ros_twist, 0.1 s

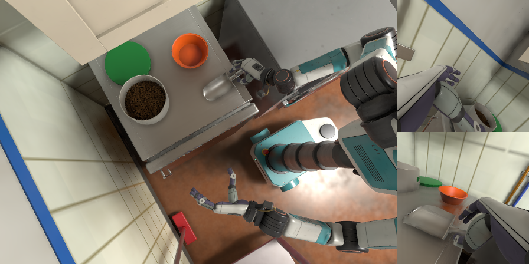R 152 -479 46, 43 -21 -88, 8 -96 27, 35, tips 15 23 122, 24 72 123, 6 73 123, -8 31 78, -18 32 70. L 470 -167 317, 0 -96 -26, -99 3 -13, 93, tips 20 20 118, 24 -117 111, 5 -107 122, -13 -105 120, -28 -102 98. Camera 478 -232 1207, -6 -10 -99, -87 50 0

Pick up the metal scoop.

right_twist: {linear: {x: 0.018, y: -0.005, z: -0.038}, angular: {x: 0.00, y: 0.00, z: 0.00}}
right_gripper: {position: 0.035}
right_thumb: {thumb_x: 0.000, thumb_y: 0.000, thumb_z: 0.000}
right_index: {index_x: 0.000, index_y: 0.000, index_z: 0.000}
right_middle: {middle_x: 0.000, middle_y: 0.000, middle_z: 0.000}
right_ring: {ring_x: 0.000, ring_y: 0.000, ring_z: 0.000}
right_little: {little_x: 0.000, little_y: 0.000, little_z: 0.000}
left_twist: {linear: {x: 0.000, y: 0.000, z: 0.000}, angular: {x: 0.00, y: 0.00, z: 0.00}}
left_gripper: {position: 0.093}
left_thumb: {thumb_x: 0.000, thumb_y: 0.000, thumb_z: 0.000}
left_index: {index_x: 0.000, index_y: 0.000, index_z: 0.000}
left_middle: {middle_x: 0.000, middle_y: 0.000, middle_z: 0.000}
left_ring: {ring_x: 0.000, ring_y: 0.000, ring_z: 0.000}
left_little: {little_x: 0.000, little_y: 0.000, little_z: 0.000}
